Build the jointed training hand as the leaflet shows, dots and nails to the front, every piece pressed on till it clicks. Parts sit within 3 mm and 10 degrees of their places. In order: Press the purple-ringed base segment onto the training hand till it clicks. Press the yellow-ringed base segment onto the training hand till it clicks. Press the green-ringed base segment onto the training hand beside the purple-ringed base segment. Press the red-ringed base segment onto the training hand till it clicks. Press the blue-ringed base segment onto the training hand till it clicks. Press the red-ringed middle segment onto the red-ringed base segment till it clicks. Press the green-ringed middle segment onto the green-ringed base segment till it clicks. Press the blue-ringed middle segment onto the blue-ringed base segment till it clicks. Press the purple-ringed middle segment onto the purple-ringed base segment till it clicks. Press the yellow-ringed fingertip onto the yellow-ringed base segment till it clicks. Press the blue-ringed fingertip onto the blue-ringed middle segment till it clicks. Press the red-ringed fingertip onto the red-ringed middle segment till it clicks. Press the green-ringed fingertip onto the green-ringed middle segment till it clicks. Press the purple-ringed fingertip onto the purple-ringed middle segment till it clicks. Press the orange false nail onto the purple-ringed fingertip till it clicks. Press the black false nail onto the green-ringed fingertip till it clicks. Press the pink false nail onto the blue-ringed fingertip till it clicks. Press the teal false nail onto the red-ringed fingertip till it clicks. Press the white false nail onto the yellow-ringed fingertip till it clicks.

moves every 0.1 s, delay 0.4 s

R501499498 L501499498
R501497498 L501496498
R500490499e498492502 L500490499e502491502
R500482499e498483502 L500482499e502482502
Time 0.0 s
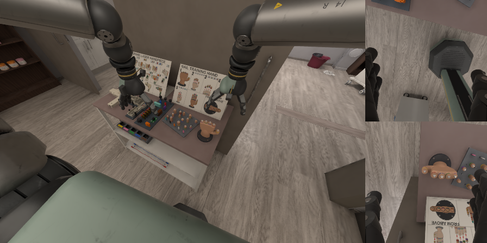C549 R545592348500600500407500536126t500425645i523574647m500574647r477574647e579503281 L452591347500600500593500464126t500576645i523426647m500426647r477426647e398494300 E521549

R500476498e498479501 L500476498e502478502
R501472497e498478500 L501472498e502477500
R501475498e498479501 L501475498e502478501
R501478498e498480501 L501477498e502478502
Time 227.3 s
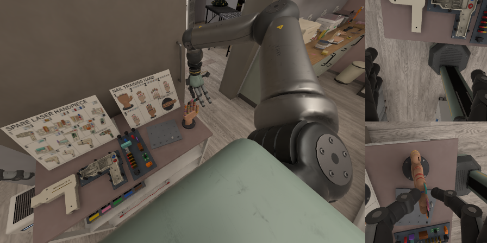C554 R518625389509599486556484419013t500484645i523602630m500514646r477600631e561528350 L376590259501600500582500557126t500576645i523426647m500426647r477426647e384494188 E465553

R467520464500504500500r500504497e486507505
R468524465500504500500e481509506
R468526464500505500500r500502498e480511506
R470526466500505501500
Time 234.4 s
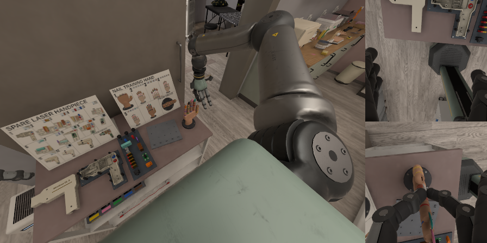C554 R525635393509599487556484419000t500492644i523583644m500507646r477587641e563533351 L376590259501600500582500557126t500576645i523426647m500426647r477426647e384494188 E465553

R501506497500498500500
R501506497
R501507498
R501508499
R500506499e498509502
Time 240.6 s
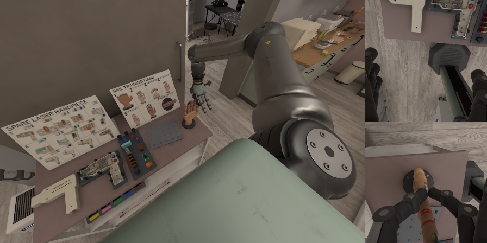C554 R525644394509599487558484420000t500493644i523589640m500510647r477591638e562539352 L376590259501600500582500557126t500576645i523426647m500426647r477426647e384494188 E465553

Rt500496501r500506495
R500498499t500499500
R501492499r500505496
R501483498501502500500
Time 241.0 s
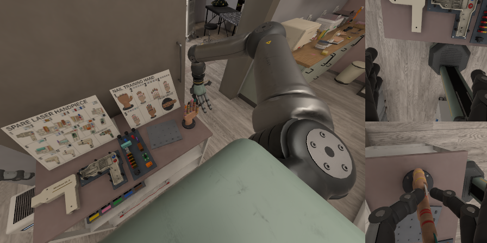C554 R525644393509599487558484420009t500487644i523591638m500514646r477592638e562539353 L376590259501600500582500557126t500576645i523426647m500426647r477426647e384494188 E465553

R502471492501512501500i500511491r500510491
R503463484502525501500t500497500i500512490m500502500
R506464477503536501500t500494500m500506500
R507468472504544501500t500491500i500504496m500509500r500502498
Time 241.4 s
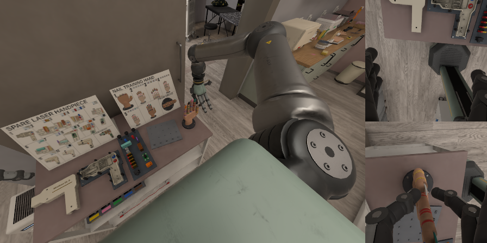C554 R525643393509599487558484420014t500484645i523592638m500515646r477594637e562538352 L376590259501600500582500557126t500576645i523426647m500426647r477426647e384494188 E465553

R508472469504548500500t500489500i500502498m500511500r500502498e540500482
R507475469504547500500t500488500m500511500e533498482
R506476468504547499500t500488500i500502498m500512500r500505495e526494483
R505476467504547498500t500488500i500503497m500512500e519487484
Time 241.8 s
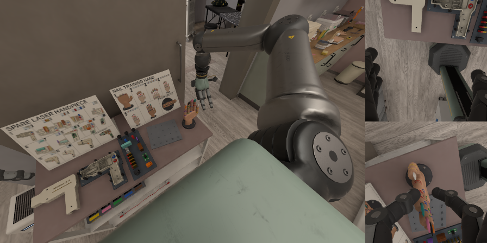C554 R526629388504599488527488405018t500482645i523601631m500517646r477599633e575534348 L376590259501600500582499557126t500576645i523426647m500426647r477426647e384494188 E465553

R506477467502541497500t500491500e514481485
R506478469501533498500e510480486
R504483477501521499500e504483490
R503489486500510499500e502488494
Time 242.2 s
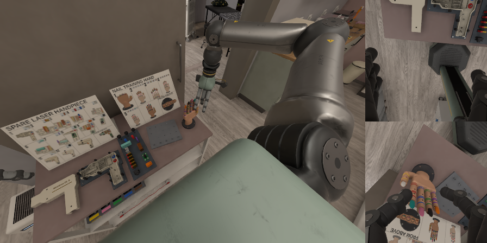C554 R528617375497600496457495410043t500469645i523600631m500530646r477597634e591534339 L376590259501600500582500557126t500576645i523426647m500426647r477426647e383494188 E465553

R502495493499504499500e499493498
Re498498501
hold
hold
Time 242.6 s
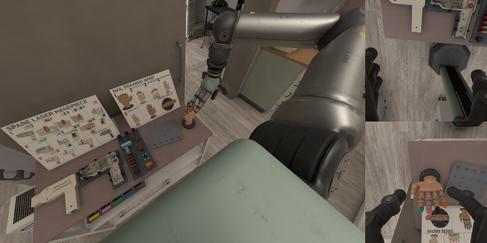C553 R531608363499600501420500441059t500461645i523600631m500538646r477598633e597527333 L376590259501600500582499557126t500576645i523426647m500426647r477426647e383494188 E465553

hold
hold
hold
hold
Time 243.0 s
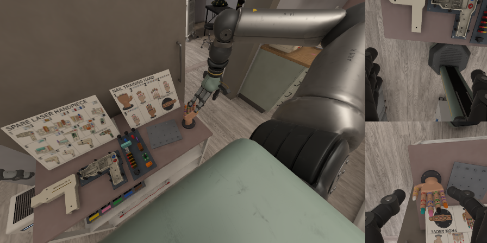C554 R531607361500600500417500444060t500461645i523600631m500538646r477598633e597525332 L376590259501600500582500557126t500576645i523426647m500426647r477426647e383494188 E465553

hold
hold
hold
hold
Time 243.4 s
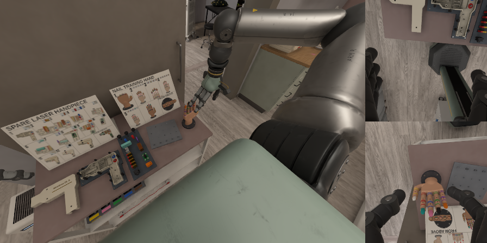C553 R531607361500600500418500443060t500461645i523600631m500538646r477598633e597525332 L376590259501600500582500557126t500576645i523426647m500426647r477426647e383494188 E465553

hold
hold
hold
hold
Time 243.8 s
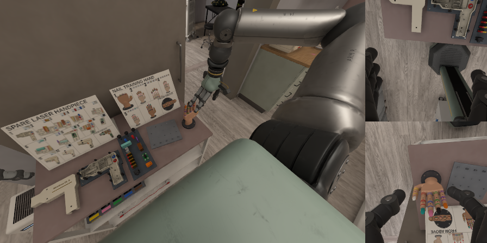C554 R531607361500600500418500443060t500461645i523600631m500538646r477598633e597525332 L376590259501600500582500557126t500576645i523426647m500426647r477426647e383494188 E465553

hold
hold
hold
hold
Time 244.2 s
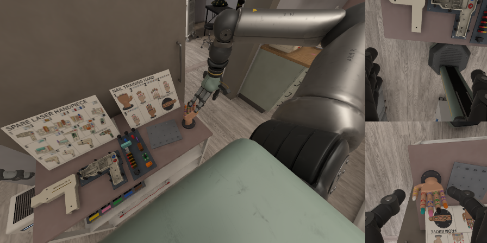C554 R531607361500600500418500443060t500461645i523600631m500538646r477598633e597525332 L376590259501600500582500557126t500576645i523426647m500426647r477426647e383494188 E465553

done
